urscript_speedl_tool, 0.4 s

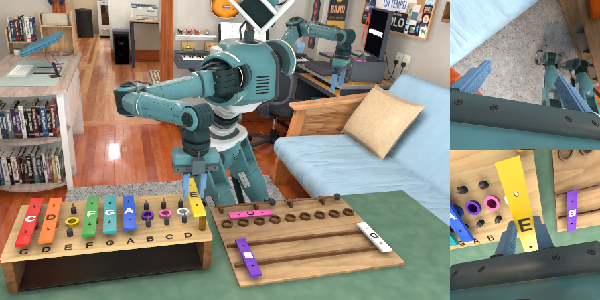R -49 516 866, -2 100 0, 97 2 25, 29. L 517 410 1668, 0 100 0, -51 0 -86, 110. Base. Camera 704, 3 41 91, 100 -6 0

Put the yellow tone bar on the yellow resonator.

speedl(in_tool([0.023, -0.236, 0.017, 0.01, 0.00, 0.00]), a=5) # right
rq_move(206) # right
speedl(in_tool([0.000, 0.000, 0.000, 0.00, 0.00, 0.00]), a=5) # left
rq_move(0) # left
set_base([0.000, 0.000, 0.000])
